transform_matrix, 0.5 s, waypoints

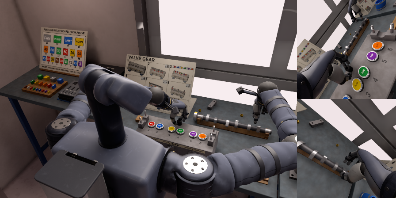R 658 -351 98, -14 -1 -99, 99 2 -14, 32, tips 15 23 124, 23 70 125, 6 70 125, -10 40 66, -21 39 60. L 489 -31 125, 6 -1 -100, -88 48 -6, 27, tips 15 -26 124, 24 -68 125, 6 -68 125, -10 -42 57, -22 -40 52. Base. Camera -323 -330 874, 71 39 -58, 43 -90 -8
right matrix: -0.025 0.990 -0.142 0.658 1.000 0.025 -0.006 -0.351 -0.002 -0.142 -0.990 0.098; gripper: 0.032; thumb: 0.015 0.023 0.124; index: 0.023 0.070 0.125; middle: 0.006 0.070 0.125; ring: -0.010 0.040 0.066; little: -0.021 0.039 0.060
left matrix: -0.479 -0.876 0.060 0.489 -0.877 0.480 -0.009 -0.031 -0.021 -0.057 -0.998 0.125; gripper: 0.027; thumb: 0.015 -0.026 0.124; index: 0.024 -0.068 0.125; middle: 0.006 -0.068 0.125; ring: -0.010 -0.042 0.057; little: -0.022 -0.040 0.052
base: 0.000 0.000 0.000

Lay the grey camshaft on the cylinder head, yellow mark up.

right little: -0.022 0.039 0.059
left matrix: -0.464 -0.884 0.060 0.498 -0.886 0.464 -0.008 -0.038 -0.021 -0.057 -0.998 0.168; gripper: 0.031; thumb: 0.015 -0.024 0.124; index: 0.024 -0.070 0.125; middle: 0.006 -0.070 0.125; ring: -0.010 -0.041 0.063; little: -0.021 -0.039 0.059
